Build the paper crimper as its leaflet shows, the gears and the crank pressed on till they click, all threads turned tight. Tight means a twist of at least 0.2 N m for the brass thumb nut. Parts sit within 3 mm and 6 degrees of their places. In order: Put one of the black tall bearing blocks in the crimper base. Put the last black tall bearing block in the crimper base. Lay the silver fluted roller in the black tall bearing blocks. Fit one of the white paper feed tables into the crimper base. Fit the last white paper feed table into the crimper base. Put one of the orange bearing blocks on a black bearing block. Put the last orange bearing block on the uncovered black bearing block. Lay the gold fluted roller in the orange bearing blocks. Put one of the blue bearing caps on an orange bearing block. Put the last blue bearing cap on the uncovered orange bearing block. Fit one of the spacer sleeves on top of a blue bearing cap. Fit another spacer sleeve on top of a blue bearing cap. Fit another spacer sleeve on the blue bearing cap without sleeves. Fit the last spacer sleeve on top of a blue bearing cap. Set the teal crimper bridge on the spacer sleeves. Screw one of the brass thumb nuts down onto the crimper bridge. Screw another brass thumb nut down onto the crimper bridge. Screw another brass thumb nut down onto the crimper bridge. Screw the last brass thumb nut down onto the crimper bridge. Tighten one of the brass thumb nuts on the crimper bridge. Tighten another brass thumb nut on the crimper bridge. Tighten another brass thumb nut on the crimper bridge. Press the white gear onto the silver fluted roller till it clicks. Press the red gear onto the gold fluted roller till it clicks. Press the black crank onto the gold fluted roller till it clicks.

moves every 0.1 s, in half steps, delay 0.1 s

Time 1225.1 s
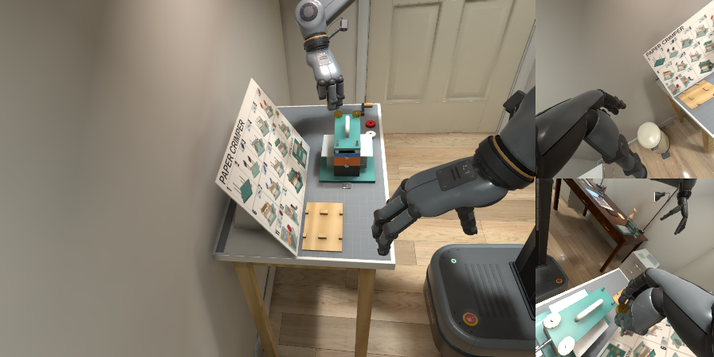C544 R521645465500600498527498404016t517531623i525564625m506564624r486542556e588567520 L538612333500600499600500491096t517513622i529394623m506393625r482393621e644583302

R507568437500450500500
R504566465500464502500
R503548488500478502500
R502522498
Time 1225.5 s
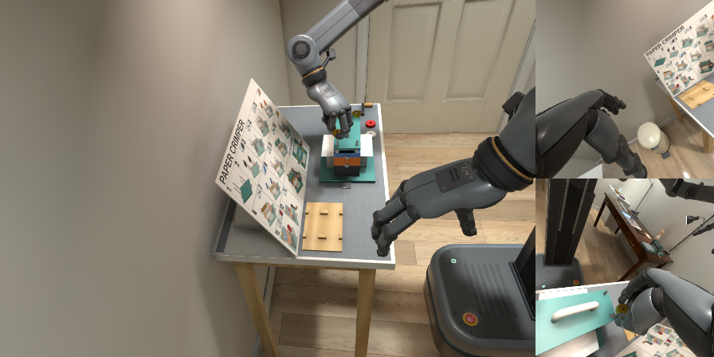C544 R522659454501600499557498418016t517531623i525564625m506564624r486542556e580580503 L538612333500600499600500491096t517513622i529394623m506393625r482393621e644583302

hold
hold
hold
R498504502500500498500
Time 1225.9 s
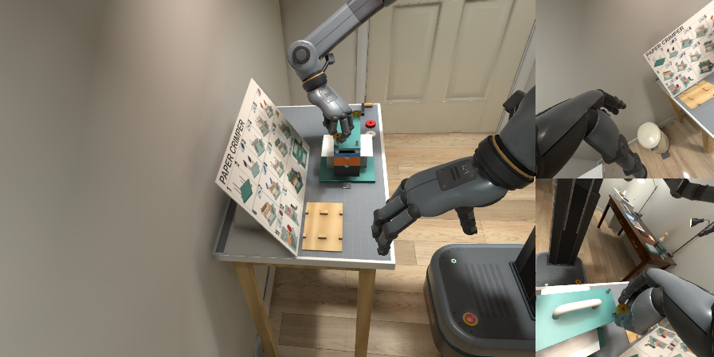C544 R522660454500600498558499419016t517531623i525564625m506564624r486542556e580582501 L538612334500600499600500491096t517513622i529394623m506393625r482393621e644583302

R498508504
R500512502
R500510502
R500508500
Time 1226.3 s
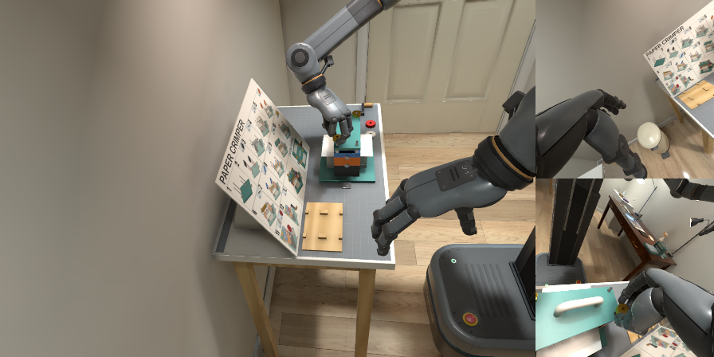C544 R522662454501600498558498419016t517531623i525564625m506564624r486542556e580584500 L538612334500600499600500491096t517513622i529394623m506393625r482393621e643583302

R500508500
hold
hold
hold
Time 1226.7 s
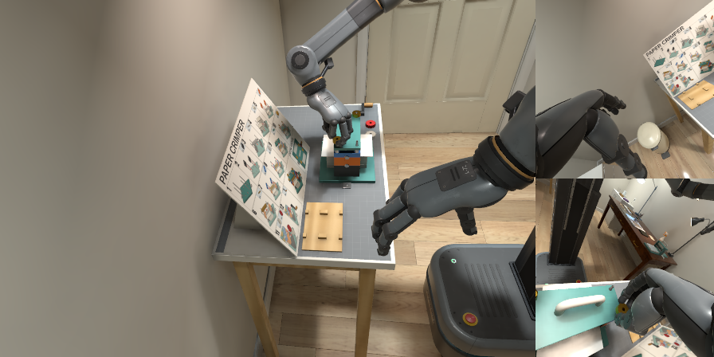C544 R522664454501600498558498419016t517531623i525564625m506564624r486542556e580585500 L538612333500600499600500491096t517513622i529394623m506393625r482393621e644583302

R500502500
R500506500
R500508500
R500508500500506500500
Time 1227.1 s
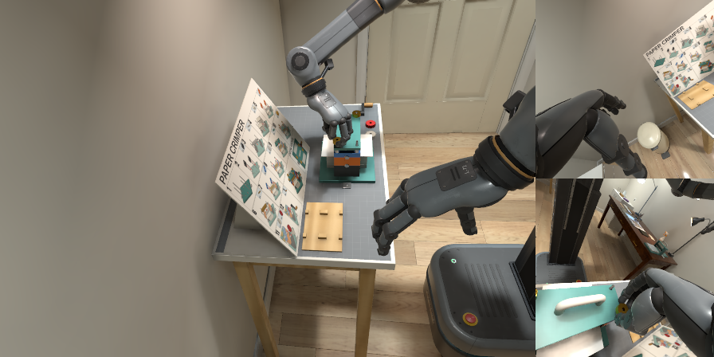C544 R522665454501600498558498419016t517531623i525564625m506563624r486542556e580586499 L538612333500600499600500491096t517513622i529394623m506393625r482393621e644583302

R500506500500542500500
R500502500500580500500e522448584
R500502500502600502500
R500502500504604502500
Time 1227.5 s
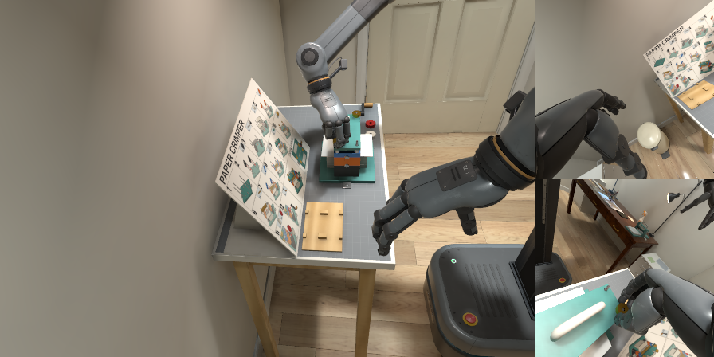C544 R522665454501600499523499403016t517531623i525564624m506563624r486542556e582581508 L538611334500600499600500491096t517513622i529394623m506393625r482393621e643583302

R500502498508604501500
R498502498510602499500
R498502498506602497500
R498502498500602500500
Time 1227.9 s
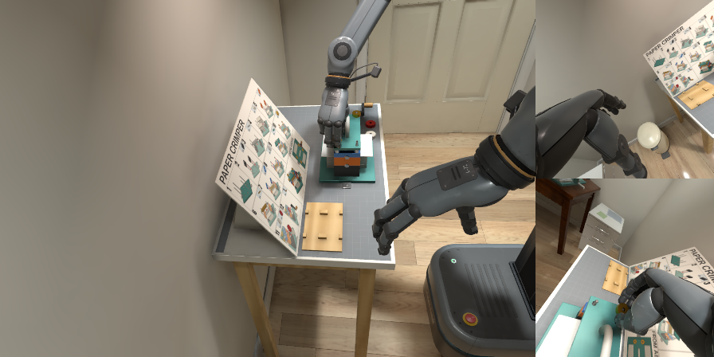C544 R522665454502600504449505414016t516530624i525563624m506563624r486542556e587567518 L539612333500600499600500491096t517513622i529394623m506393625r482393621e644583302

R498502498497602506500
R498500498495602511500e494438424
R496498498495602511500t503514496m500495499r500501500e493468436
R496500500499602508500e487500455
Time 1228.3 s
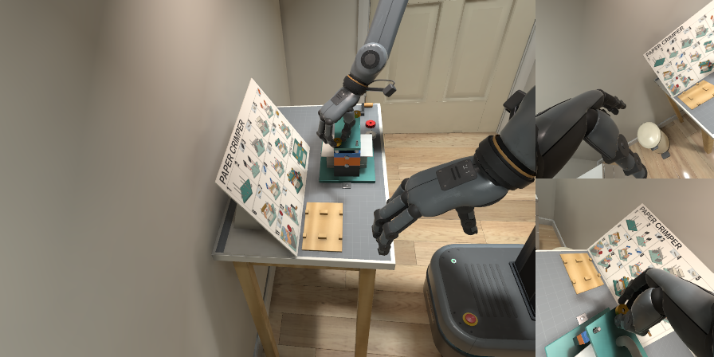C544 R522665453498600498402498482016t516529624i525562624m506562624r486542556e586550503 L539612333500600499600500491096t517513622i529394623m506393625r482393621e643583302

R498500500502602504500e481534478
R498502498502602500500e475564491
R498502498502602498500
R496502500502602500500
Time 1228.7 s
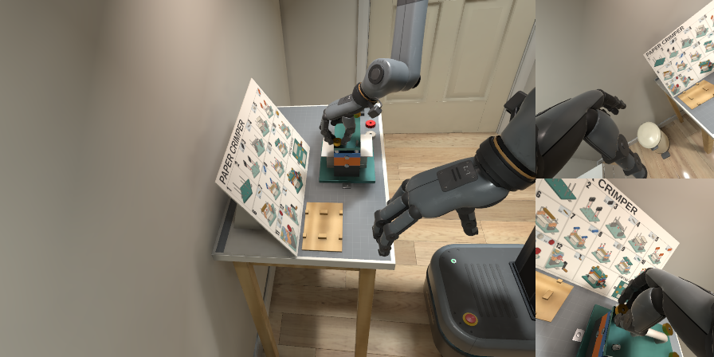C544 R522665453497600500412497547016t517529624i525563624m506562624r486543556e583556501 L538611333500600499600500491096t517513622i529394623m506393625r482393621e644583302

R496502498502602500500
R496500498500602500500
R496502500500602500500e489554441
R498502500500596500500
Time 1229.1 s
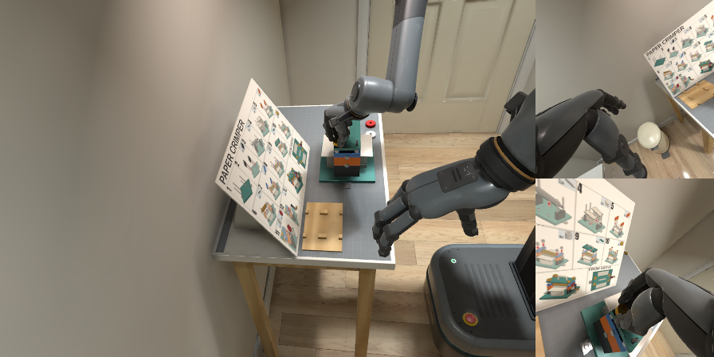C544 R522665453498600502468497595016t517529624i525563624m506562625r486543556e579567489 L538612333500600499600500491096t517513622i529394623m506393625r482393621e644583302

R500502498500560500500
R500502500498522498500
hold
R500500500500500500500
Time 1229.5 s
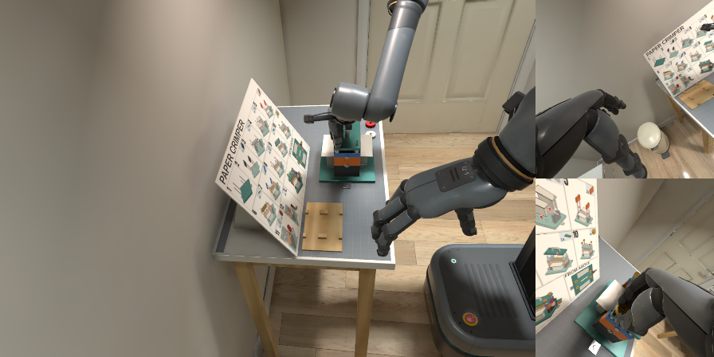C544 R522665453500600502504498600016t517530623i525563624m506563625r486543556e578574482 L538612333500600499600500491096t517513622i529394623m506393625r482393621e643583302

hold
Rt502510497i500496499m500496498
Rt501503499i500499499m500499499
Rt500499500i500501500m500501500
Rt500499500i500501500m500501500
Rt500498500i500502500m500502500
Rt500498500i500502500m500503500
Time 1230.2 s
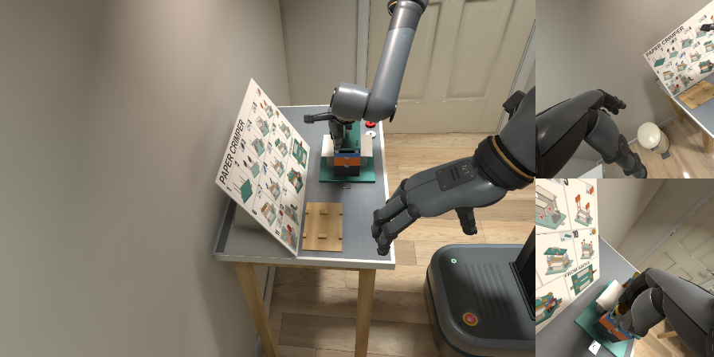C544 R522665453500600503504497600020t517528624i525565624m506564625r486543556e578574482 L538612333500600499600500491096t517513622i529394623m506393625r482393621e643583302

Rt500495500i500505500m500506500r500499502
Rt500496500r500499505
Rr500499505
Rm500501500r500499505
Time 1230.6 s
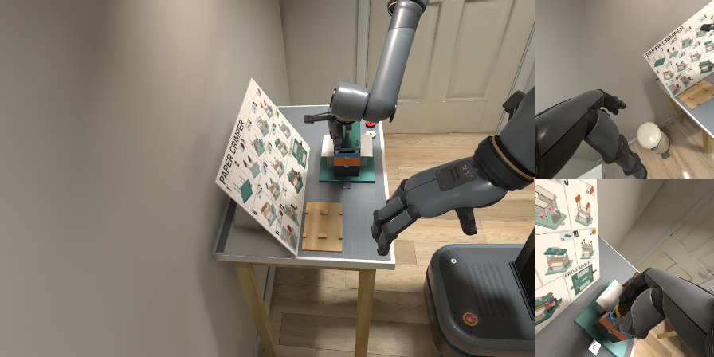C544 R522665453500600503504497600029t517524624i526569624m506570625r487542559e578574482 L538612333500600499600500491096t517513622i529394623m506393625r482393621e643583302

R500500500r500499505
Rr500499504e498522514
Rr500499503e498544532
R498502500r500499502
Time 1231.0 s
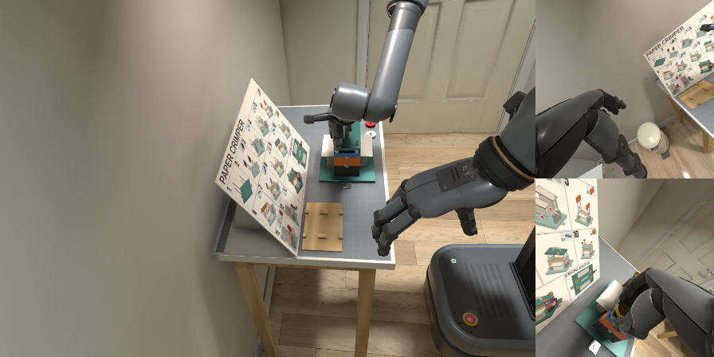C544 R522665453500600503504497600030t517523623i526570624m506570625r487541565e578576483 L538612333500600499600500491096t517513622i529394623m506393625r482393621e644583302

R498500500e506562534
Re508578533
Re513578527
R500500500498496502500e512560521
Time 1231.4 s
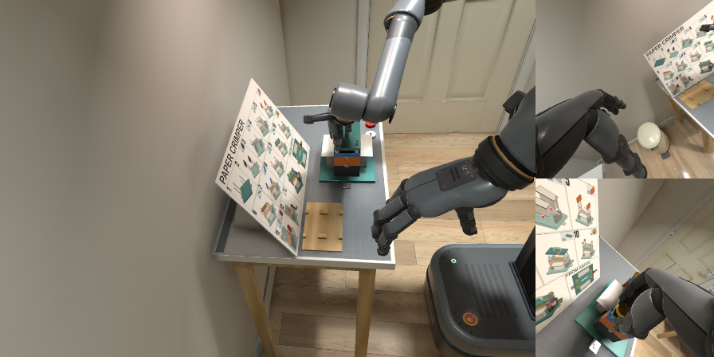C544 R522665453500600503504497600030t517523623i526570624m506570625r487540566e579589489 L538611333500600499600500491096t517513622i529394623m506393625r482393621e644583302

R498498502496464500500
R498494504496426500500
R500496504496404500500
R504500502498398500500
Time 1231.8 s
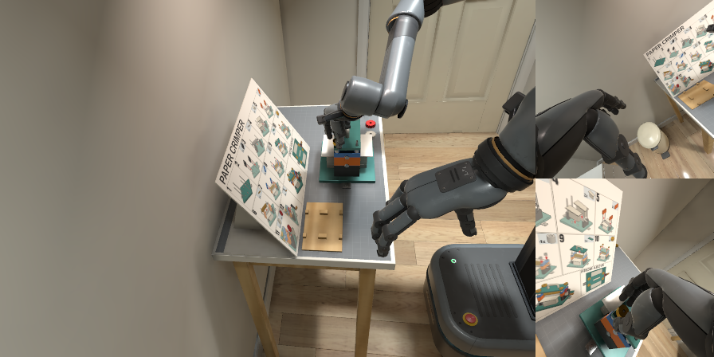C544 R521665454499600500459500591030t517523623i526570624m506570625r487540566e581593503 L538612333500600500600500491096t517513622i529394623m506393625r482393621e644583302

R504500500500396500500
R502500498500396500500
R500500498500398500500
R502502500498398498500e538468572
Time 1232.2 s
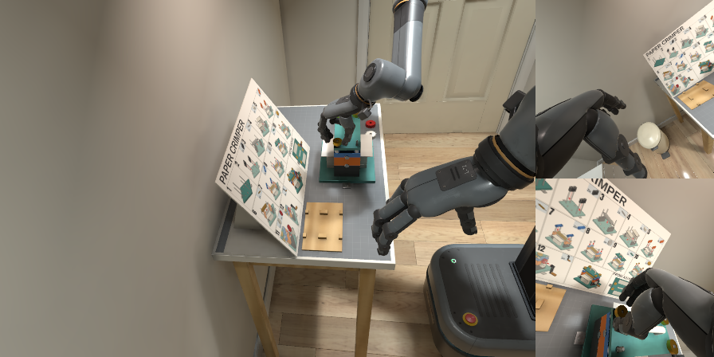C544 R522665453499600500411499545030t517523623i526570624m506570625r487540566e586589516 L538612333500600499600500491096t517513622i529394623m506393625r482393621e644583302

R502500502499396494500
R500496502499398492500e525454540
R498496500501410488500
R496494498504424485500e490434481
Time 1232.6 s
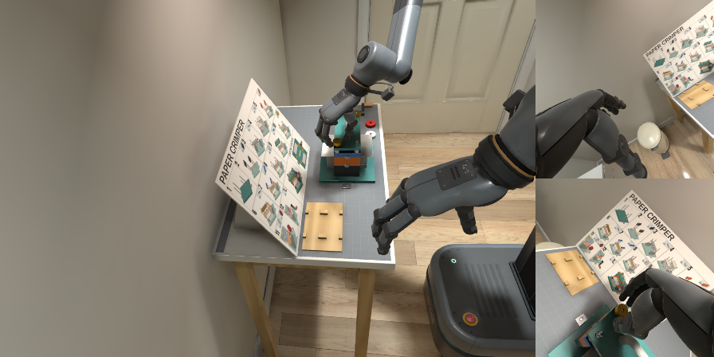C544 R522664454504600502404504472030t517523623i526570624m506570625r487540567e592581528 L538611334500600499600500491096t517513622i529394623m506393625r482393621e644582302

R496494496506432485500
R496492496505434489500e481442458
R498496500504434496500
R500498500502434500500e496524498
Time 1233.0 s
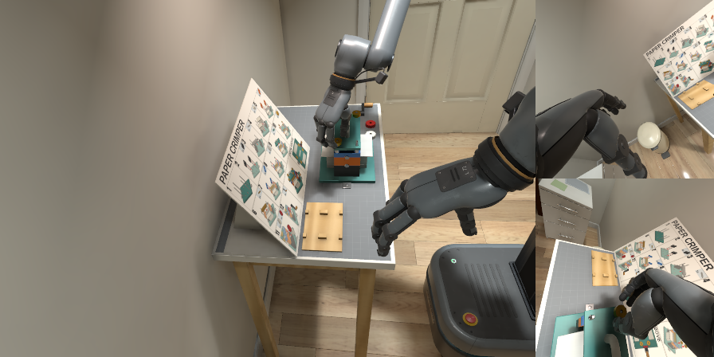C544 R522663453509599510431513429030t517523623i526570624m506570625r487540567e589568522 L538612333500600499600500491096t517513622i529394623m506393625r482393621e644583302

R504502502496430502500e502574520
R504504504486424504500e511606529 Le500504498
R503506508482418504500e511614513
R499508508484410504500
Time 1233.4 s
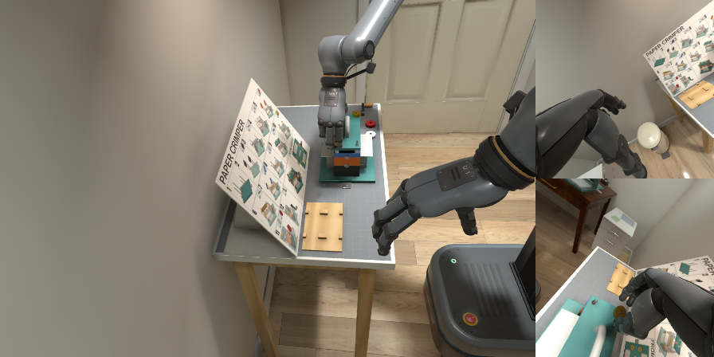C544 R522664453502600507477507403030t517523623i526570624m506570625r487540567e590581525 L538612333500600499600500491096t517513622i529394623m506393625r482393621e643583302

R498510504488408501500
R500504498492440501500
R500500496498476500500
hold
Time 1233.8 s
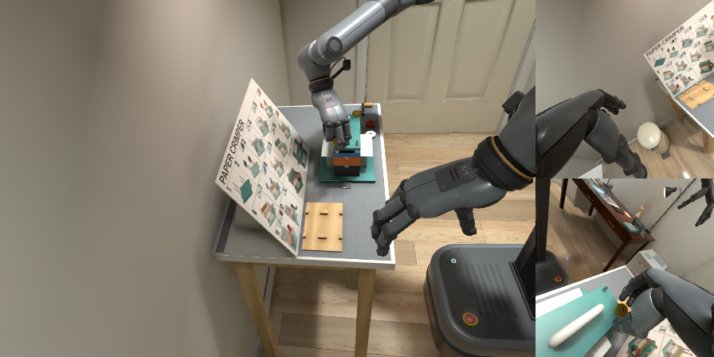C544 R522665454500600499528499404030t517523623i526570624m506570625r487540567e587595517 L538612333500600499600500491096t517513622i529394623m506393625r482393621e644583302

hold
hold
hold
hold
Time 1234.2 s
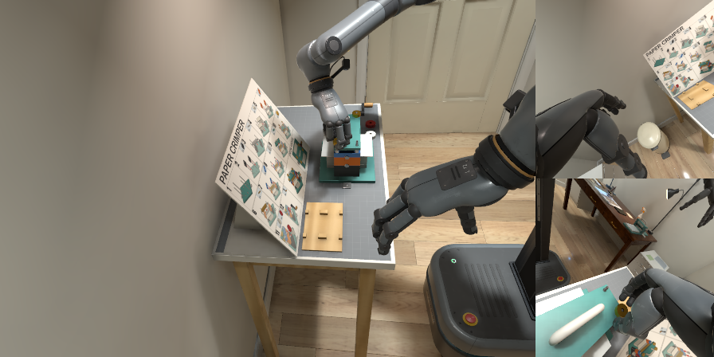C544 R522665454500600500529500404030t517523623i526570624m506570625r487540567e587595516 L538611334500600499600500491096t517513622i529394623m506393625r482393621e644583302

R498502500
hold
hold
hold
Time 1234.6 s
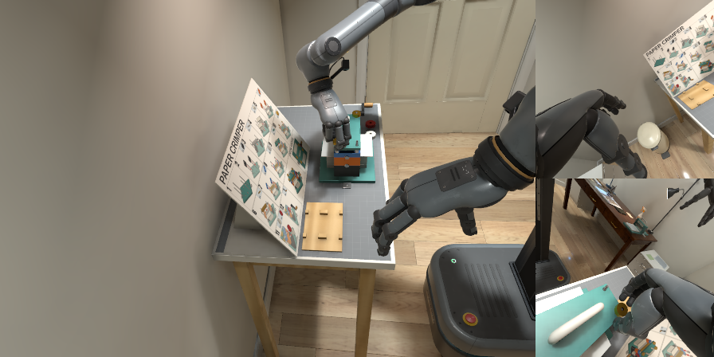C544 R522666454500600500529500404030t517523623i526570624m506570625r487540567e587595516 L538612333500600499600500491096t517513622i529394623m506393625r482393621e643583302

hold
Rt500505500i500496500m500495500
hold
Rm500495500
Rt500504500i500496500m500495500
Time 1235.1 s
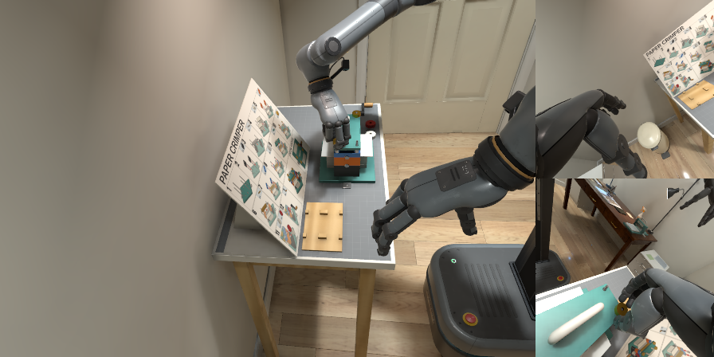C544 R522666454500600500529500404023t517527624i525567624m506566625r487540567e587595516 L538612333500600499600500491096t517513622i529394623m506393625r482393621e643583302

Rt500499500i500496500m500495500
Ri500498500m500495500
Rt500501500i500499500m500499500
Rt501507499i500498500m500498499
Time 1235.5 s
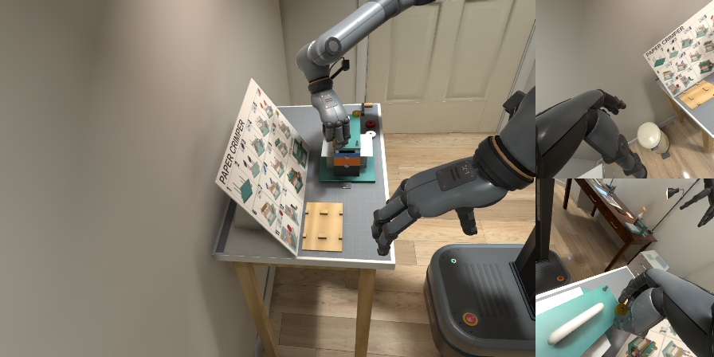C544 R522666454500600500529500404020t517526624i525565625m506562625r487540567e587595516 L538612333500600499600500491096t517513622i529394623m506393625r482393621e644583302

Rt501511498i500496499m500497498r500500497
Rt501508498
R502500500502524500500t501508498m500496498r500500497
R504500500504566500500i500495498r500500497
R506500497506588499500t501508498r500500497e531458565
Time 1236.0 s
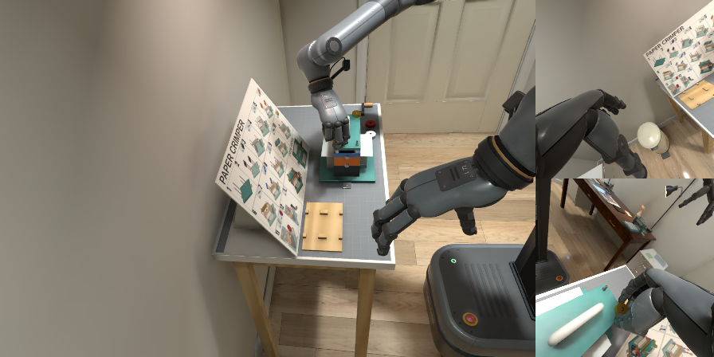C544 R522666454500600501516501401017t517529623i525564625m506561624r487540563e589593522 L538612333500600499600500491096t517513622i529394623m506393625r482393621e644583302

R504500498506584499500t501509498r500500497e512424535
R504502496508576497500t502511497i500495499m500496499r500500497
R502502498506568497500t503512497i500494499e493406489
R502502498502560500500r500501498e492410479
